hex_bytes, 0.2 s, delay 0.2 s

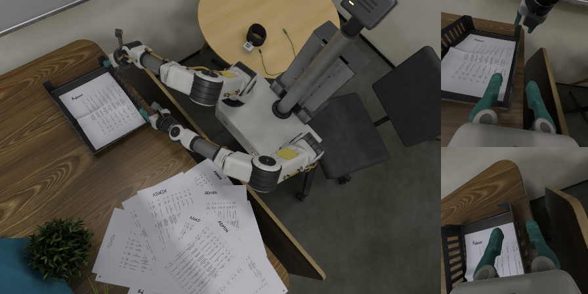R -241 956 680, -52 79 32, 75 24 62, 39. L -86 948 481, -62 42 66, 76 12 64, 40. Camera 1046, 18 92 34, 98 -19 0

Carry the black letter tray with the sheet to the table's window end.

8008008008008008007458008078008008008007B9
